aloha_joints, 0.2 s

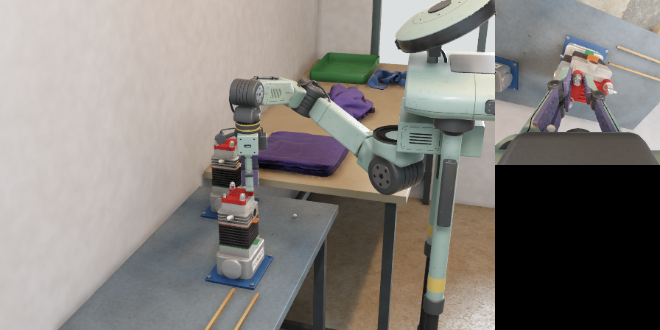R joints 41 108 -64 112 118 -106 -112, 595 135 257, 0 0 -100, -20 98 0, 20. Torso joints 604. Base. Camera 188 1638 992, 24 -88 -40, -97 -25 -3
[0.707, 1.888, -1.113, 1.956, 2.052, -1.848, -1.957, 0.16, 0.604, 0.000, 0.000, 0.000]

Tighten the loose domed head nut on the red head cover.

[0.698, 1.869, -1.102, 1.956, 2.040, -1.866, -2.416, 0.16, 0.603, 0.000, 0.000, 0.000]
